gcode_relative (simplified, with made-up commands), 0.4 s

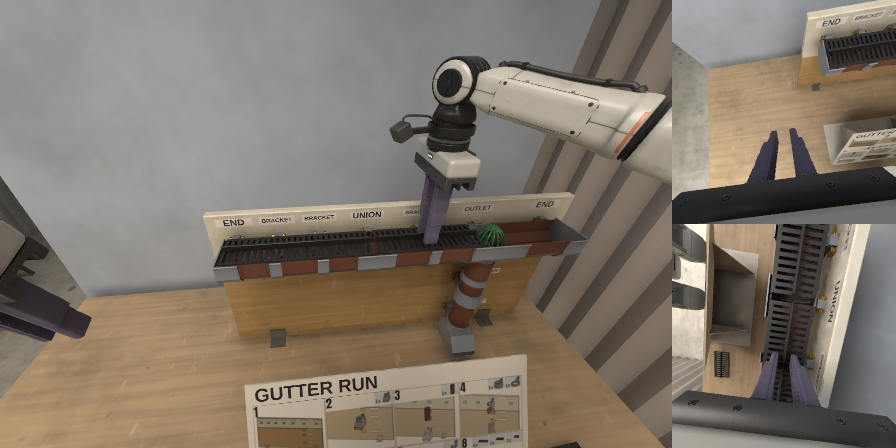R 567 -232 360, 0 0 -100, 100 0 0, 22. L 387 279 394, 34 1 -94, 1 -100 -1, 22. Base. Camera 159 -10 659, 83 -9 -54, -11 -99 0

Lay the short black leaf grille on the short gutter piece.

T1 G91 G1 X-12.6 Y-8.5 Z38.1 A0.0 B0.1 C-8.2 S25.7
